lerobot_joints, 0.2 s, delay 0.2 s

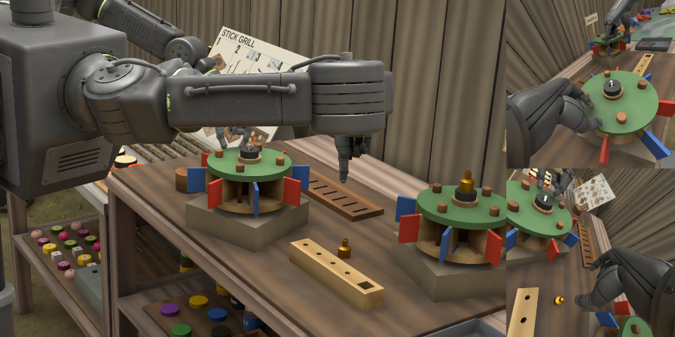R joints 114 66 -122 111 96 -40 -1, 507 -236 176, 0 1 -100, 73 68 0, 34, tips 12 7 104, 13 71 106, 6 37 62, -8 34 55, -18 33 50. L joints 105 39 -120 109 104 -24 26, 475 19 161, -28 -31 -91, -74 67 0, 12, tips 12 -22 105, 12 -56 105, 5 -37 63, -8 -34 56, -18 -33 50. Torso joints 713. Base. Camera -557 -1137 705, 64 68 -36, 74 -68 3
{"right_j1.pos": 113.7, "right_j2.pos": 65.8, "right_j3.pos": -122.5, "right_j4.pos": 111.3, "right_j5.pos": 96.1, "right_j6.pos": -39.5, "right_j7.pos": -1.3, "right_grip.pos": 42, "right_thumb_x.pos": 12.5, "right_thumb_y.pos": 7.4, "right_thumb_z.pos": 104.3, "right_index_x.pos": 12.6, "right_index_y.pos": 71.2, "right_index_z.pos": 105.5, "right_middle_x.pos": 5.6, "right_middle_y.pos": 37.0, "right_middle_z.pos": 62.3, "right_ring_x.pos": -8.3, "right_ring_y.pos": 33.8, "right_ring_z.pos": 55.3, "right_little_x.pos": -18.0, "right_little_y.pos": 33.0, "right_little_z.pos": 49.7, "left_j1.pos": 105.2, "left_j2.pos": 38.8, "left_j3.pos": -119.6, "left_j4.pos": 108.8, "left_j5.pos": 103.7, "left_j6.pos": -24.3, "left_j7.pos": 26.1, "left_grip.pos": 15, "left_thumb_x.pos": 12.2, "left_thumb_y.pos": -22.0, "left_thumb_z.pos": 104.7, "left_index_x.pos": 12.3, "left_index_y.pos": -56.4, "left_index_z.pos": 105.2, "left_middle_x.pos": 5.2, "left_middle_y.pos": -36.9, "left_middle_z.pos": 62.6, "left_ring_x.pos": -8.1, "left_ring_y.pos": -33.7, "left_ring_z.pos": 55.7, "left_little_x.pos": -18.1, "left_little_y.pos": -32.9, "left_little_z.pos": 50.5, "t1.pos": 713.2, "forward.pos": 0.0, "left.pos": 0.0, "turn_left.pos": 0.0}

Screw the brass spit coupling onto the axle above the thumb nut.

{"right_j1.pos": 97.0, "right_j2.pos": 62.9, "right_j3.pos": -123.4, "right_j4.pos": 101.7, "right_j5.pos": 100.9, "right_j6.pos": -26.3, "right_j7.pos": -20.1, "right_grip.pos": 43, "right_thumb_x.pos": 12.0, "right_thumb_y.pos": 7.4, "right_thumb_z.pos": 104.1, "right_index_x.pos": 13.3, "right_index_y.pos": 71.9, "right_index_z.pos": 105.4, "right_middle_x.pos": 5.6, "right_middle_y.pos": 37.0, "right_middle_z.pos": 62.4, "right_ring_x.pos": -8.3, "right_ring_y.pos": 33.8, "right_ring_z.pos": 54.7, "right_little_x.pos": -17.8, "right_little_y.pos": 33.1, "right_little_z.pos": 49.8, "left_j1.pos": 104.8, "left_j2.pos": 38.7, "left_j3.pos": -119.8, "left_j4.pos": 108.7, "left_j5.pos": 103.3, "left_j6.pos": -23.9, "left_j7.pos": 26.2, "left_grip.pos": 15, "left_thumb_x.pos": 12.2, "left_thumb_y.pos": -21.7, "left_thumb_z.pos": 104.7, "left_index_x.pos": 12.2, "left_index_y.pos": -56.2, "left_index_z.pos": 105.2, "left_middle_x.pos": 5.1, "left_middle_y.pos": -36.8, "left_middle_z.pos": 62.2, "left_ring_x.pos": -8.2, "left_ring_y.pos": -34.1, "left_ring_z.pos": 55.8, "left_little_x.pos": -17.9, "left_little_y.pos": -32.5, "left_little_z.pos": 50.3, "t1.pos": 716.7, "forward.pos": 0.0, "left.pos": -0.1, "turn_left.pos": 0.0}
